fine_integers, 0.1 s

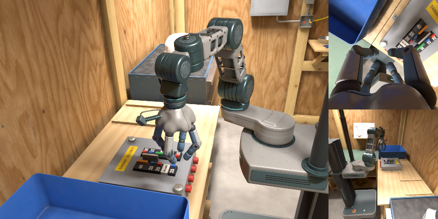R 360 315 220, 0 0 -100, -14 -99 0, 39, tips 0 -29 157, 29 0 158, 0 29 158, -29 0 158. Base. Camera 202 931 704, 26 -84 -47, -96 -26 -6
36006,31547,21981,-31320,2274,-51,3924,0,-2901,15731,2943,0,15777,0,2923,15768,-2893,0,15770,0,0,0

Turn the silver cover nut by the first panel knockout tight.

done
